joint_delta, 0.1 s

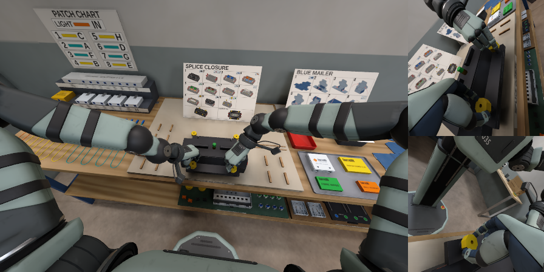R joints 131 23 36 105 12 -53 -120, 398 -78 100, 0 0 -100, -63 77 0, 12, tips 11 21 104, 12 56 105, 5 36 55, -9 34 50. L joints 141 32 41 138 27 14 -36, 398 82 102, 0 0 -100, -77 64 0, 12, tips 14 -22 104, 13 -57 105, 6 -36 56, -8 -34 51. Torso joints 673. Base. Head 6 49. Camera 132 8 583, 65 7 -75, 10 -99 0

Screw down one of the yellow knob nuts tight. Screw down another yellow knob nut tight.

R517593520594518673687488t503513496i502487496m500500498r500501499 L470564480427418323188488t500487496i502513496m500500498r500500499 B500500500
